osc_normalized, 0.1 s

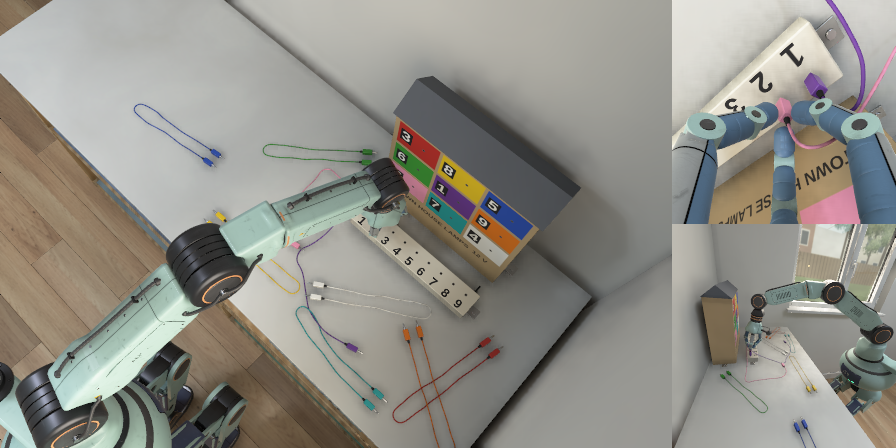R 630 -225 65, 17 3 -98, 96 21 18, 13, tips 0 -14 147, 14 8 147, -12 8 147. Base. Camera 143 -432 1284, 31 21 -92, 58 -81 1

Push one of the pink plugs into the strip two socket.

[0.000, 0.000, 0.000, 0.000, 0.000, 0.000, 0.93, 0.000, 0.008, 0.000, 0.000, 0.000, 0.000, 0.000, 0.000, 0.000, 0.000, 0.000, 0.000]
